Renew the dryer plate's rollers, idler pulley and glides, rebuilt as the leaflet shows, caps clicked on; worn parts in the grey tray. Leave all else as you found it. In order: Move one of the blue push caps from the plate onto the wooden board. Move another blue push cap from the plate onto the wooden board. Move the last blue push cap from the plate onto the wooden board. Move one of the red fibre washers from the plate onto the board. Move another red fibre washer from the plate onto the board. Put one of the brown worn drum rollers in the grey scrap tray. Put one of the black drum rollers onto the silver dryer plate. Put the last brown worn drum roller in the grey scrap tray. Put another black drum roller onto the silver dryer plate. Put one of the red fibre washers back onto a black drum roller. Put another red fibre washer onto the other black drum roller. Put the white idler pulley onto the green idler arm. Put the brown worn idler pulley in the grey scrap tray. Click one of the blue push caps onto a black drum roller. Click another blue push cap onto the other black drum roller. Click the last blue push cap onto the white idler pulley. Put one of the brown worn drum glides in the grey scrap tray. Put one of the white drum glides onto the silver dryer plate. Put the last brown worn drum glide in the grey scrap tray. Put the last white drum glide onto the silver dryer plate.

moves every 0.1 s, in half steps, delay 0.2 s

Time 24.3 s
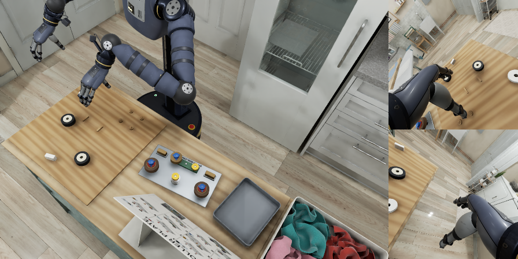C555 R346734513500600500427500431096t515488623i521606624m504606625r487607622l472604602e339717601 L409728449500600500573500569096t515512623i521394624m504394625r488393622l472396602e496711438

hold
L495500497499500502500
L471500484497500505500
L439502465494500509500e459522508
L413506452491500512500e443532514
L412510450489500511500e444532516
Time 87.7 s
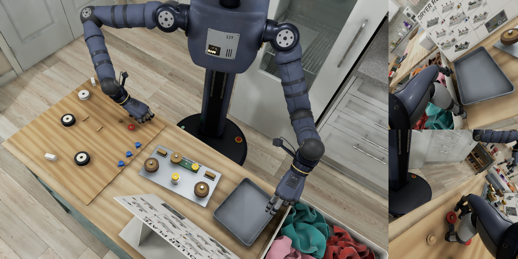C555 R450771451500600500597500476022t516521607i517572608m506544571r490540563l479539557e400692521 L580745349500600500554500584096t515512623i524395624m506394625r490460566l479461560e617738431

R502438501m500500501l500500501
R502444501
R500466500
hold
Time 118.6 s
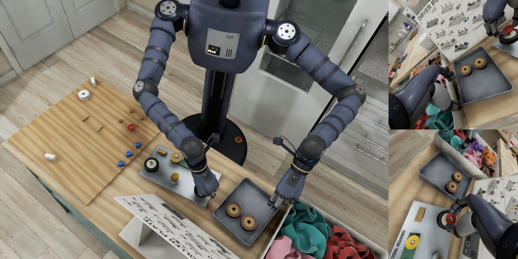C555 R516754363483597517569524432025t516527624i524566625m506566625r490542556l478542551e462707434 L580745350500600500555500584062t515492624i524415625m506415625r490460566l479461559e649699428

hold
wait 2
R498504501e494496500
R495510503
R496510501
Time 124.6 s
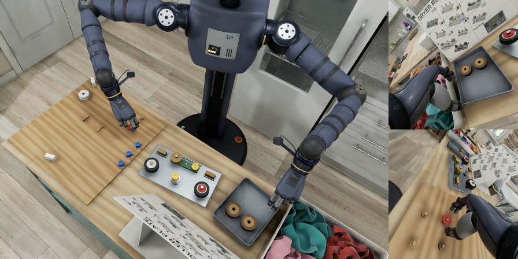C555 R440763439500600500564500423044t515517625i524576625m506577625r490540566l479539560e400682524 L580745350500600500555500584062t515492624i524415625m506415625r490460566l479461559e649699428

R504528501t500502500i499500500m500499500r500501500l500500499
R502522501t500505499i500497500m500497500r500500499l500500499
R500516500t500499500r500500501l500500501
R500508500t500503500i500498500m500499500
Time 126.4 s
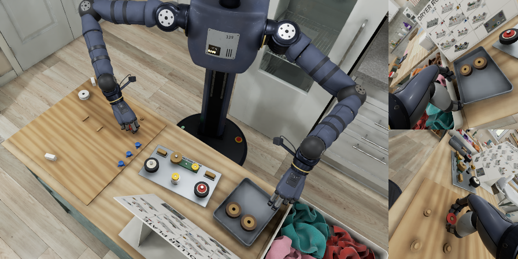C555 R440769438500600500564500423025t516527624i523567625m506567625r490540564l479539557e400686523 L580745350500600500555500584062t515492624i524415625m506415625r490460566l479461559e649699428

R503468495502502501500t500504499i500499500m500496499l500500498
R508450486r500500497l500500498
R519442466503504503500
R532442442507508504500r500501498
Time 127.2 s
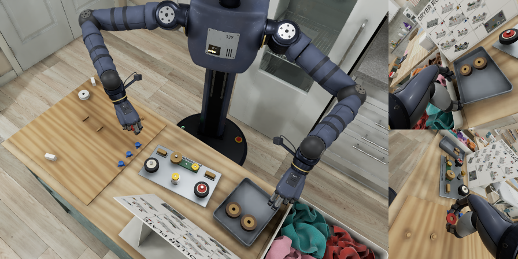C555 R449752422497600507557508418025t516527624i523566625m507567625r491541559l479540553e400697509 L580744350500600500555500584062t515492624i524415625m506415625r490460566l479461559e649699428

R549482410511512507500t499506499r499501499l500501499
R549488410510512509500i500499500
R549496410508512508500t499507499i500498500r499501498
R547506411509512506500m499495499r500501498l500501499
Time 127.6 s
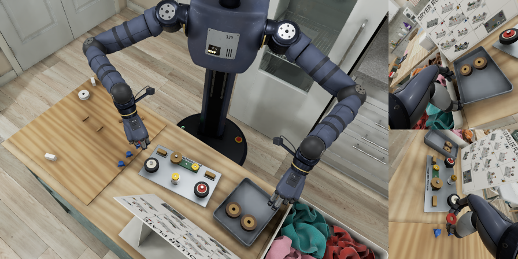C555 R459748403493598516548518414025t515527624i523566625m507567625r490542558l479541553e408708483 L580744350500600500555500584062t515492624i524415625m506415625r490460566l479461559e649699428

R537518429507510506500t500508498m499494498
R523528459503506503500i500498499l500500499
R509530482501504502500m500493498l500500499
R501518496
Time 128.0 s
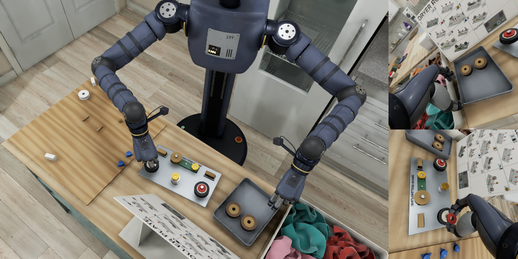C555 R467751388490597522541524412023t515528624i523565625m506568625r490543557l478542552e419711465 L580745350500600500555500584062t515492624i524415625m506415625r490460566l479461559e649699428

R500506500
hold
hold
hold
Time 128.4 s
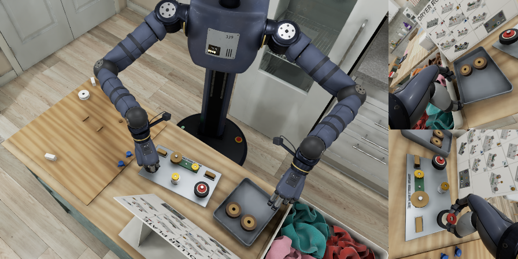C555 R467754388490597522540525412023t515527624i524565625m506567625r490543556l478542551e420712465 L580744350500600500555500584062t515492624i524415625m506415625r490460566l479461559e649699428

hold
Rt499507499i500498500m500495499
Rt499505499i500499500l501500501
Rr500500501l501499501
hold
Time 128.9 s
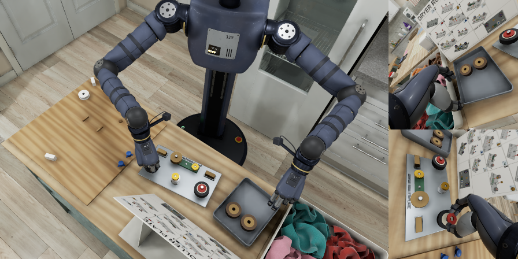C555 R467754388490597522540525412024t515527624i524566625m506567626r490543556l478542551e420712465 L580745350500600500555500584062t515492624i524415625m506415625r490460566l479461559e649699428

Rt500506499r500500501l500499501
hold
R499504502
R501510502
R501512502
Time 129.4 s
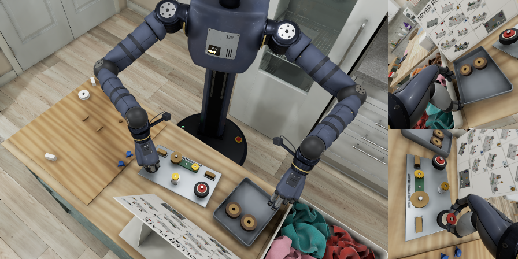C555 R467754388490597522540524412024t515527624i524566625m506567626r490542558l478541552e420712465 L580745350500600500555500584062t515492624i524415625m506415625r490460566l479461559e649699428

R502510501
R499506502498500499500
R498504506495500497500
R496502507487500494500
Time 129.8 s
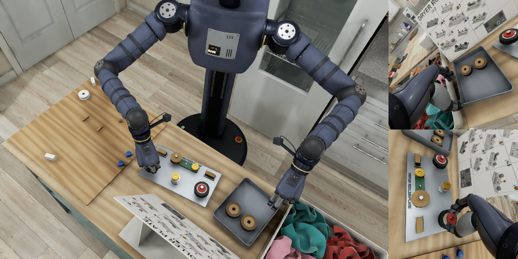C555 R467756388490597522540524412024t515527624i524566625m506567626r490543558l478541552e420713466 L580745350500600500555500584062t515492624i524415625m506415625r490460566l479461559e649699428

R496502507478500490500
R498502508474500487500t500507499m500494498
R498504506476500489500i499498500
R499506504482500491500t501508498m500493497r500500499l501501499
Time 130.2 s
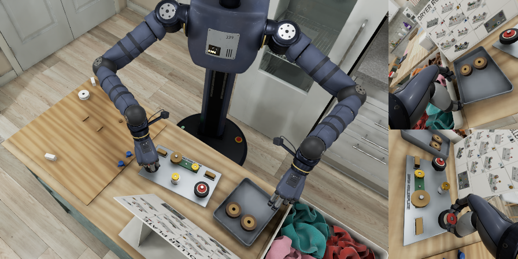C555 R467757389496600508541509409024t515527624i524566625m506567626r490543558l478541552e416715474 L580745350500600500555500584062t515492624i524415625m506415625r490460566l479461559e649699428

R499506502
R500504500t500507498m500495498
Rt500506498
Rt500507498m500495498
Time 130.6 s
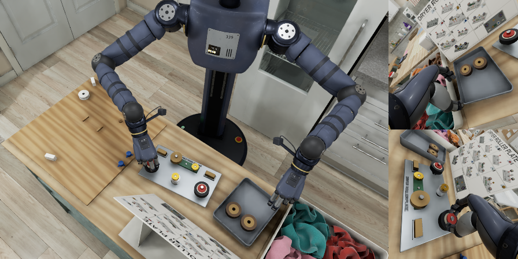C555 R467758389500600500541500409024t516527624i523566625m506567625r490542557l479542552e414717478 L580745350500600500555500584062t515492624i524415625m506415625r490460566l479461559e649699428

Rt500508498m500494498
hold
Rt500504499m500497499
Rt500499500i500499500m500500501
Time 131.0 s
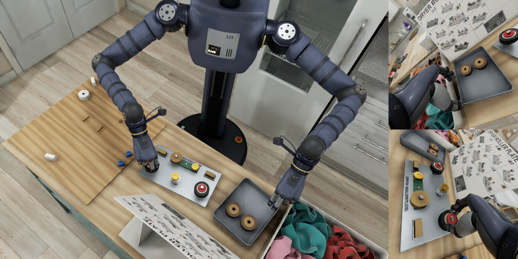C555 R467758389500600500541500409024t516527624i523566625m506567625r490542557l479542552e414717478 L580745350500600500555500584062t515492624i524415625m506415625r490460566l479461559e649699428

Rt500498500i500502500m500502500
Rt500497500i500503500m500503500
Rt500496500i500505500m500504500
Rt500492500i500509500m500508500r500500502l500499501
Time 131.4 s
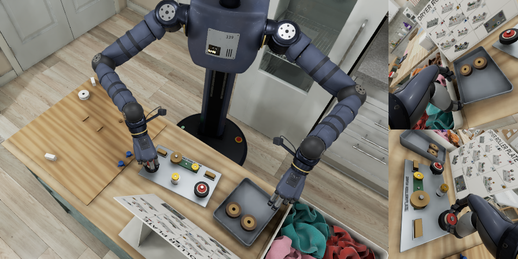C555 R467758389500600500541500409028t515525624i524567625m506568625r490542557l479542552e414717478 L580745350500600500555500584062t515492624i524415625m506415625r490460566l479461559e649699428

Rt500485500i500519500m500515500r500497503l500499504
Ri500518499m500515500r500498506l500499503
Rt500491500i500510500r500499505l501498503
R500500500i500502500m500503500r500500504l501498503
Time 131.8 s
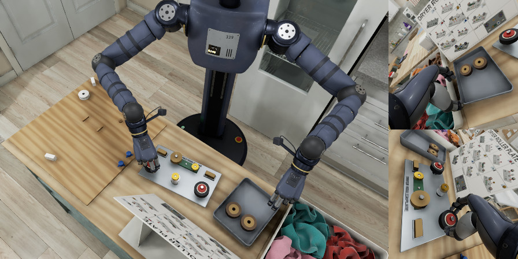C555 R467758389500600500541500409056t515512624i524584625m506582625r490540560l478540554e414717478 L580745350500600500555500584062t515492624i524415625m506415625r490460566l479461559e649699428

Ri500498500r500501503
Rr500500502
R498486501r500500502l500500502 L490500506
R494462507500502500500 L469500516
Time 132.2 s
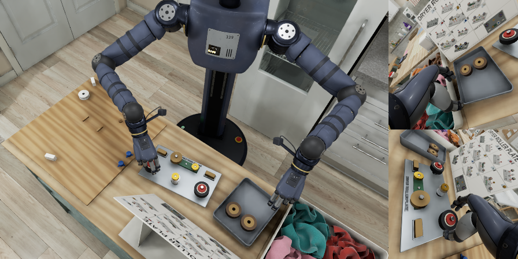C555 R467758389500600500541500409062t515508624i524585625m506585625r490541565l479538557e414717478 L580745350500600500555500584062t515492624i524415625m506415625r490460566l479461559e649699428

R479450523500508500500 L442502530500502500500e487500486
R456456548500516500500l500501501 L420502543500504500500
R436472568500522500500e455460577 L406502549500506500500
R428490576500524500500e454454593 L401502552500506500500
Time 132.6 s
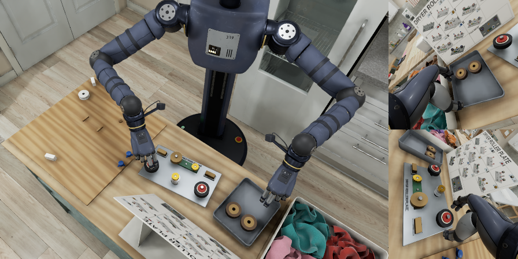C555 R462750394500600500536500407062t515508624i524585625m506585625r490540566l479539559e410713483 L569745356500600500556500583062t515492624i524415625m506415625r490460566l479461559e646700425

R427502578500524500500 L401502552500506500500
R427506580502526501500 L402504550500506500500
R425506579502528501500 L402504550500506500500
R426508577500528500500 L402504550500506500500
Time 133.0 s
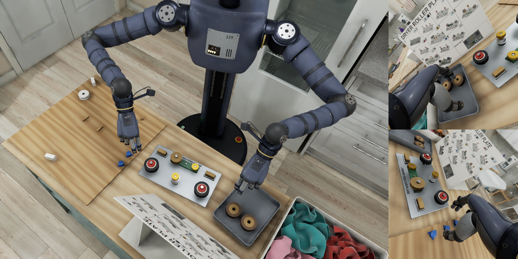C555 R447749411500600500518500402062t515508624i524585625m506585625r490540566l479539560e402702504 L548746367500600500559500581062t515492624i524415625m506415625r490460566l479461559e636704419

R427508578500526500500 L402502550500506500500
R427508580502526501500 L402504550500506500500
R427508580502526501500 L404504551e420514473
R427510578500526500500 L404504551500504500500
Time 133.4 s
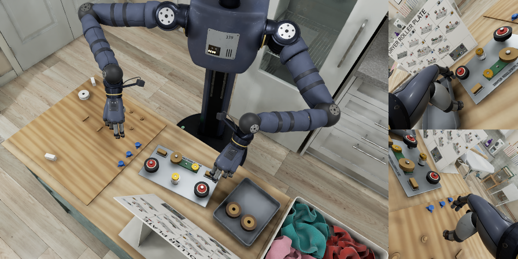C555 R431750428500600500497500400062t515508624i524585625m506585625r490540566l479539560e400683523 L527746378500600500563500578062t515492624i524415625m506415625r490460566l479461559e621710412

R427510578501526498500 L402502550499506502500
R425508579501526498500 L402504550499506502500
R425508579500526500500 L404510549500506500500
R427508580502526501500 L406516549500506500500e412510497
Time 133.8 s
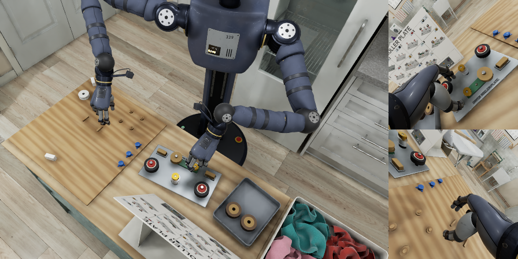C555 R417752442500600500481500402062t515508624i524585625m506585625r490540566l479539560e403666533 L509747387500600500565500576062t515492624i524415625m506415625r490460566l479461559e607712409

R427508578502526501500 L427528541500504500500
R426508577499526502500 L456538524
R427508578500526500500 L483538510
R429508578502528501500 L498520501
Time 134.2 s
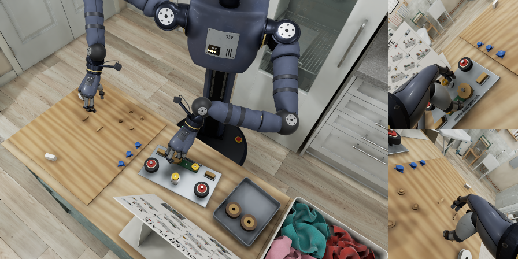C555 R399754461500600500460500408062t515508624i524585625m506585625r490540566l479539560e411653544 L490753397500600500568499574062t515492624i524415625m506415625r490460566l479461559e587716409

R430510577502528501500 L502508501
R431516573500524500500
R445524560500518500500 L500500500
R467536537500512500500
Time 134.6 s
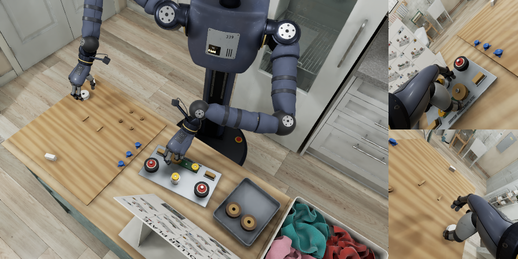C555 R384756478500600500443500418062t515508624i524585625m506585625r490540566l479539560e415651550 L490756397500600500568500574062t515492624i524415625m506415625r490460566l479461559e587718410

R486534515
R495520503
hold
R500500500
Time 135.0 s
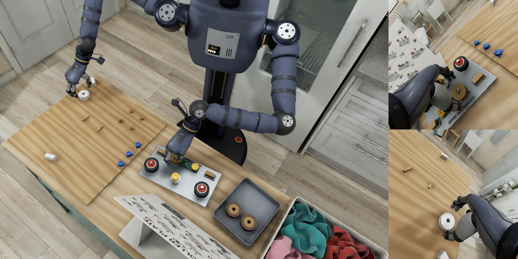C555 R379763483501600500439500421062t515508624i524585625m506585625r490540566l479539560e414656553 L490756397500600500568500574062t515492624i524415625m506415625r490460566l479461559e587718410

hold
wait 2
R502514501t500506500i500494500m500495500 L502514501t500495500i500505500m500505500
R501526502 L504528501
R499528502m500495500 L502530501i500505500m500505500
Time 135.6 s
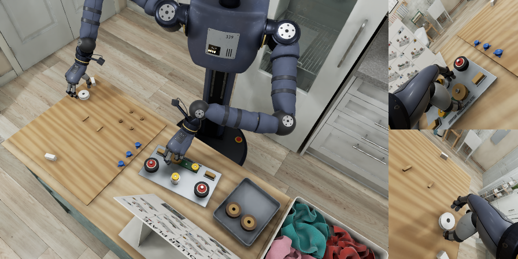C555 R379763483500600500439500421061t515508624i524585625m506585625r490540566l479539560e414657553 L490756397500600500568500574062t515492624i524415625m506415625r490460566l479461559e587718410

R500522500t500504500i500495500m500495500 L500522500t500496500i500505500m500505500
R500514500t500504500i500495500m500495500 L500516500t500496500i500505500m500505500
R500508500t500504500m500495500 L502510501t500496500i500505500m500505500
Rt500504500i500496500m500495500 Lt500496500i500505500m500505500
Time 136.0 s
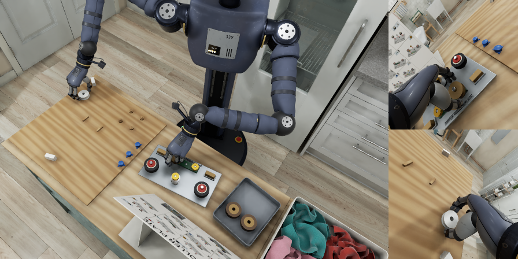C555 R379769483501600500439500421048t515515624i524577625m506578625r490540566l479539560e413662553 L490762397500600500568500574049t515486624i524422625m506421625r490460566l479461559e588720411

Rt500499500i500496500m500495500 Lt500496500i500505500m500505500
Ri500501500m500495500 L500500500t500496500i500505500m500501500
Rt500504500i500499500m500499500 Lt500497499i500502499m500502499
R502498501t501513499i500497500m500498499r500500498l500500498 L500498500t501490498i499504499m500505498r500500498l500500499
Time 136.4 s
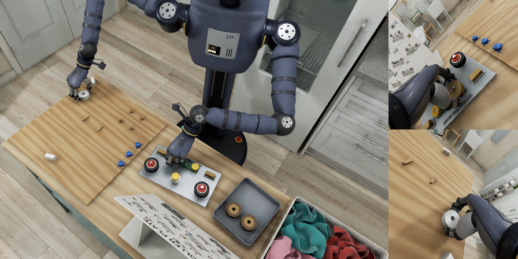C555 R379769483500600500439500421042t515517624i524574625m506574625r490540566l479539560e413662553 L490762397500600500568500574042t515483625i524427626m506425626r490460566l479461559e588721411

R502492501t501520497i499493499m500495498r500500497 L500492500t501484497i499507498m500508497r500500497l500500497
R501476498i499492499m500493498l501500497 L500478500t501482497i499508499m500509498
R505460495t501517496i499489498m500490497r500500497 L500468500i499509499r500500497
R522444479500498500500r500500497l501501498 L500466500r500500497l501499498
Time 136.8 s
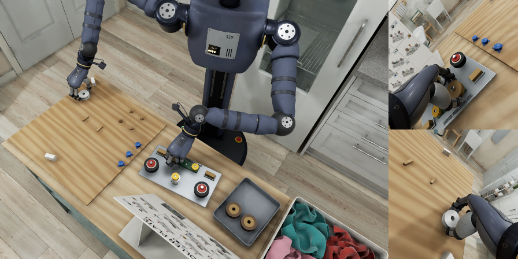C555 R380768483500600500439500421040t516519624i524575626m506574625r490540564l479539558e413662553 L490762397500600500568500574040t515482624i524428625m506426625r490460564l479461558e588720411

R542440459500494500500l500500498 L502466499500502500500i499509498l501499498
R561456442502492501500r500500497l500500498 L512460495r500500497l501499498e508474486
R574476431500490500500 L524456486l500500498
R580486424500488500500t501518496i499491498r500500497l500501498 L553466471500504500500i499508498r500499497l500500498
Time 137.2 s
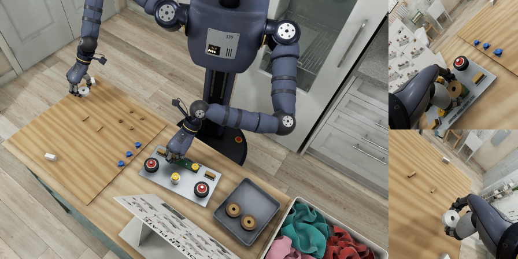C555 R385757477500600500441500420039t515519624i524573625m506573625r491540561l479540555e415652551 L491754397500600500568500573039t515482624i524428626m506427625r490460561l479460555e588716409

R580488424500488500500 L582480458500506500500
R584490425500490500500 L598492450502508501500t502482497r500499498l500499498
R586490426500490500500t501518497r499501498l500501498 L601498448502508501500
R586490428500488500500 L601500448500508500500e599478518
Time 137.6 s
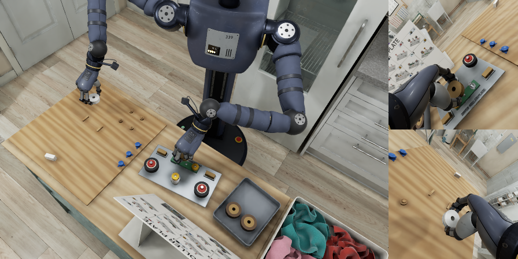C555 R402754461500600501447501415039t515519624i524573625m506573625r491540558l479541553e410659546 L504748390500600500570500571039t515482624i524428625m506427625r490459558l479460553e604712408

R585492430498488499500 L598500450500508500500r499499499l500499499
R585492430498490499500r500502499 L598502450500508500500
R587490430500490500500 L600506450500506500500
R589490431500488500500 L599512448500506500500
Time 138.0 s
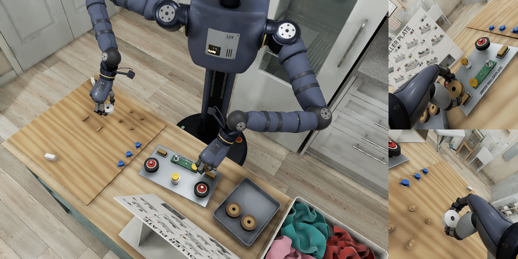C555 R421752446500600500454500411039t515519624i524573625m506573625r490541556l478541551e402672534 L525748379500600500575500566039t515482624i524428625m506427625r490458557l478458551e624708413

R589492431500488500500 L596520449500508500500
R588492432500488500500 L591536452501508498500
R590490435500488500500e505570389 L582546458501506498500
R591490437500490500500 L560546470
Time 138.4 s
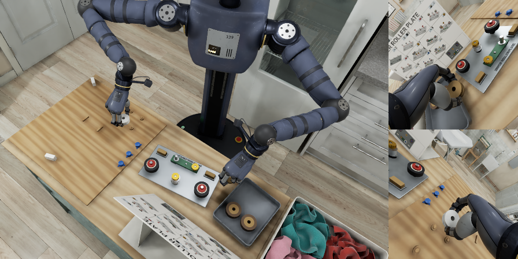C555 R439750431500600500462500408039t515519624i524573625m506573625r490543556l478541551e399690514 L546751368500600500578500562039t515482624i524428625m506427625r490458556l478458551e637706420

R592490435500490500500 L538542481500502500500
R591496437500490500500 L517526492
R593498440498488499500 L504512499
R594498442498488499500
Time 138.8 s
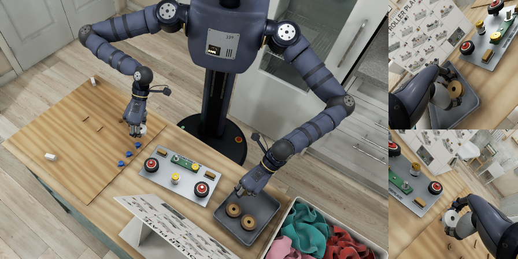C555 R459748417500600501469501405039t515519624i524573625m506573625r490543556l478541551e404703489 L557761362500600500580500560039t515482624i524428625m506427625r490458556l478458551e641707423

R594500442500490500500e560530398
R594502442500490500500e565524405
R589508447498490499500e562520421
R563522465498492499500
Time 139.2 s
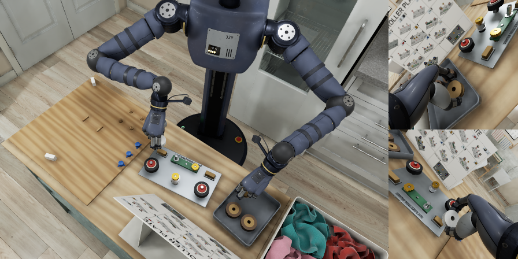C555 R479748404500600501477501403039t515519624i524573625m506573625r490543556l478541551e417711467 L557761362500600500580500560039t515482624i524428625m506427625r490458556l478458551e641707423

R536532481
R512526493
R502512499
hold
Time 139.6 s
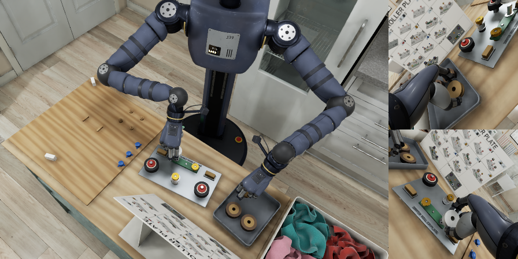C555 R491753397500600500481500402039t515519624i524573625m506573625r490543556l478541551e424714460 L557761362500600500580500560039t515482624i524428625m506427625r490458556l478458551e640707423

R499500502
hold
L500500500
hold
